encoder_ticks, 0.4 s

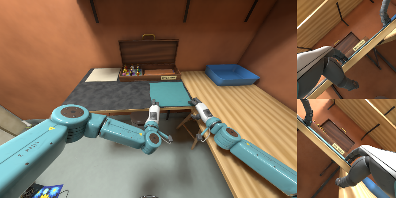R joints 11 52 -24 117 -30 -28 77, 560 -278 -17, 71 10 -70, 69 10 72, 63, tips 15 8 124, 21 86 126, 4 86 125. L joints 83 3 -115 96 -15 -91 113, 560 -62 -21, 71 -9 -69, -69 8 -72, 74, tips 15 -2 124, 21 -92 125, 4 -92 126. Torso joints 227. Base. Head -3 43. Camera 184 -4 426, 73 -4 -68, -5 -100 0
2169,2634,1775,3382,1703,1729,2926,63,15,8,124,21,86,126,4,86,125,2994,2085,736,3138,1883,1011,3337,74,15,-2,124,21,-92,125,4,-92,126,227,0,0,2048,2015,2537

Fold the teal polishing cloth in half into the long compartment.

2156,2639,1777,3386,1705,1728,2929,48,15,8,124,21,76,125,4,75,123,2988,2084,735,3148,1887,1005,3333,59,15,-2,124,21,-82,126,5,-82,125,226,0,0,2048,2015,2535
